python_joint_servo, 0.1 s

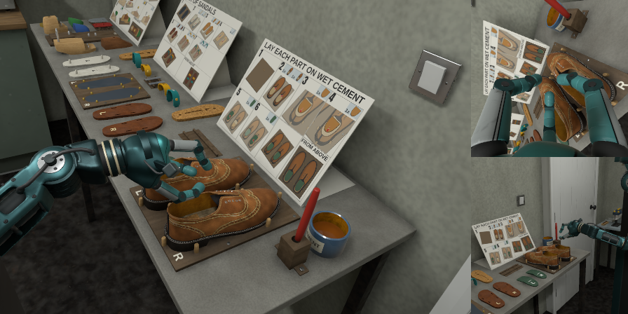R joints 61 -20 128 -73 -33 -108, 162 -387 1074, 2 -84 -55, 11 55 -83, 30, tips 0 -23 152, 20 12 151, -20 12 151. Torso joints 790. Base. Camera -347 -168 1521, 70 -41 -59, -45 -89 9
arm.servo_j([1.071, -0.344, 2.240, -1.272, -0.580, -1.887])
arm.gripper.move(0.030)
arm.move_thumb(0.000, -0.023, 0.152)
arm.move_index(0.020, 0.012, 0.151)
arm.move_middle(-0.020, 0.012, 0.151)
torso.move(0.790)
base.move(0.000, 0.000, 0.000)

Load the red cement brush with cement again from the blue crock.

arm.servo_j([1.097, -0.237, 2.339, -0.848, -0.793, -2.314])
arm.gripper.move(0.026)
arm.move_thumb(0.000, -0.024, 0.153)
arm.move_index(0.021, 0.013, 0.152)
arm.move_middle(-0.021, 0.013, 0.152)
